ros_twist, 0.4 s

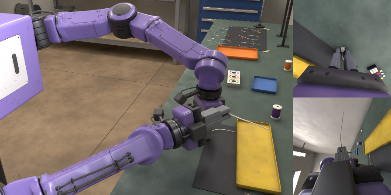R 699 90 1003, 71 69 13, 24 -6 -97, 4. L 647 196 865, 0 0 -100, -51 86 0, 17. Camera 731 -574 1381, -29 84 -47, 95 32 0

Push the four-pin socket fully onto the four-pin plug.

right_twist: {linear: {x: 0.000, y: 0.000, z: 0.000}, angular: {x: 0.00, y: 0.00, z: 0.00}}
right_gripper: {position: 0.000}
left_twist: {linear: {x: 0.000, y: 0.000, z: -0.001}, angular: {x: 0.00, y: 0.00, z: 0.00}}
left_gripper: {position: 0.013}
